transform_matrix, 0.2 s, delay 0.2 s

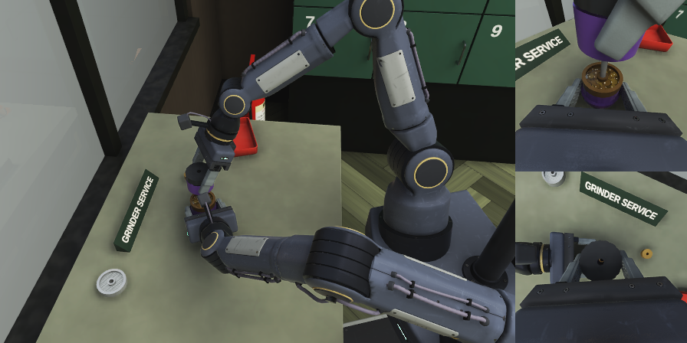R 524 -339 114, 45 8 -89, 18 -98 0, 61. L 523 -333 15, 8 -91 -42, -100 -9 0, 68. Base. Camera 540 377 845, -15 -69 -71, -97 22 -1
right matrix: 0.878 0.177 0.445 0.524 0.156 -0.984 0.083 -0.339 0.453 -0.004 -0.891 0.114; gripper: 0.061
left matrix: 0.043 -0.996 0.082 0.523 -0.413 -0.092 -0.906 -0.333 0.910 0.005 -0.415 0.015; gripper: 0.068
base: 0.000 0.000 0.000

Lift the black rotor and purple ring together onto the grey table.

right matrix: 0.884 0.115 0.453 0.480 0.103 -0.993 0.052 -0.376 0.456 0.000 -0.890 0.126; gripper: 0.051
left matrix: 0.040 -0.996 0.083 0.523 -0.421 -0.092 -0.902 -0.333 0.906 0.001 -0.423 0.012; gripper: 0.059
base: 0.000 0.000 0.001
